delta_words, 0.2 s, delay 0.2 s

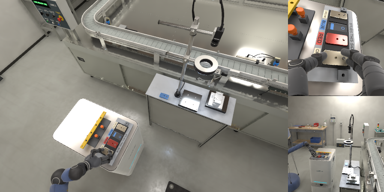R -352 1113 190, 36 76 55, 90 -13 -41, 45, tips 0 -36 175, 15 22 175, -15 40 178. Base. Camera 1111, -6 86 50, 100 7 0

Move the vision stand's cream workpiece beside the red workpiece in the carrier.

R left 1 down 1 near 1 tipaway 0 open 9t500495501i500517503m500500500 B500500500
